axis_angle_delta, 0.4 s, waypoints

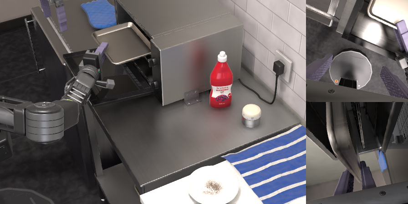R 581 -89 1010, 77 64 -1, -2 0 -100, 16. L 462 18 1123, 0 0 -100, 0 -100 0, 110. Camera -117 -1441 2030, 42 64 -65, 81 -59 -5

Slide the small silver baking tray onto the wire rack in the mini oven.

right position: 6.5 -1.3 -0.4; rotation: -0.11 -0.60 -0.79 0.3; gripper: 0.0
left position: 0.0 0.0 0.0; rotation: -0.78 -0.62 0.04 0.1
